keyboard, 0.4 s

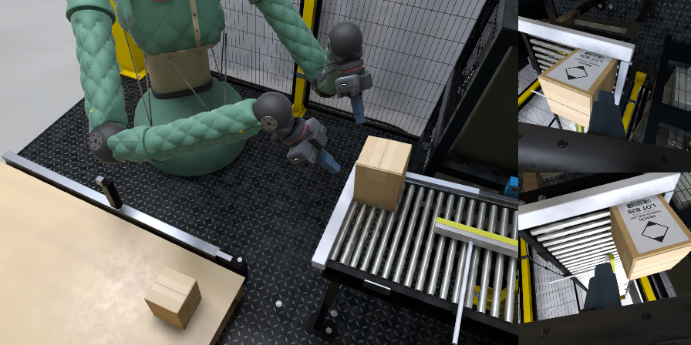R 184 694 584, 73 65 -21, 36 -9 93, 0. L 276 693 755, 27 81 -52, 59 29 75, 0. Camera 1377, 1 77 63, 100 -1 0

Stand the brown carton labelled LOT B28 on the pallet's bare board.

R> d13 r8 w6 L> d13 r8 w6
